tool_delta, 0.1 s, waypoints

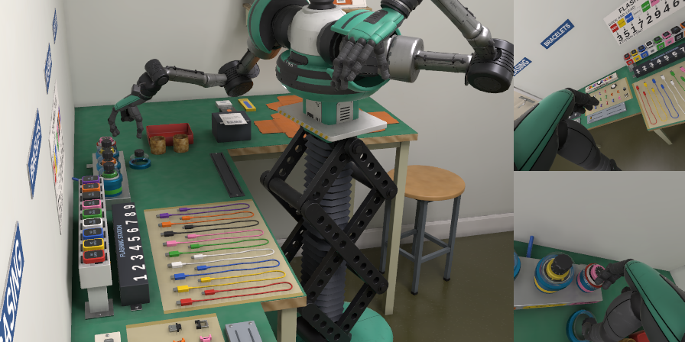R -391 713 1950, 0 100 1, -95 0 31, 62, tips 15 8 124, 24 85 126, 6 85 125, -10 40 66, -21 39 59. L 206 355 1293, 0 100 0, 88 0 48, 96, tips 15 12 123, 21 -106 124, 4 -106 125, -13 -107 122, -28 -104 102. Base. Camera 1634, 0 39 92, 100 0 0

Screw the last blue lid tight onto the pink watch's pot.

R476492513501500472501t500500500i500500500m499501500r500500500l500500500 L500500500500500500500 B500500500
